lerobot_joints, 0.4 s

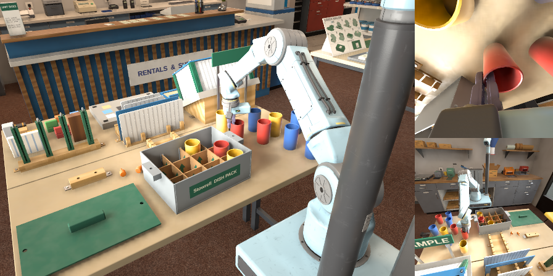R joints 19 51 14 78 -31 61 9, 662 -116 86, -1 -1 -100, -44 -90 1, 5. Torso joints 513. Base. Camera -241 535 661, 75 -44 -50, -53 -85 -3
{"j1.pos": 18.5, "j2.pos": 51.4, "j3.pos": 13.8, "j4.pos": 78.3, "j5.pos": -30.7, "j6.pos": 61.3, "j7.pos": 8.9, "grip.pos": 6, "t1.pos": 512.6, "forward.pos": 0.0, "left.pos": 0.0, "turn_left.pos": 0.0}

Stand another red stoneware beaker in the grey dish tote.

{"j1.pos": 18.5, "j2.pos": 48.9, "j3.pos": 13.9, "j4.pos": 77.4, "j5.pos": -30.9, "j6.pos": 65.2, "j7.pos": 6.9, "grip.pos": 0, "t1.pos": 512.7, "forward.pos": 0.0, "left.pos": 0.1, "turn_left.pos": 0.0}
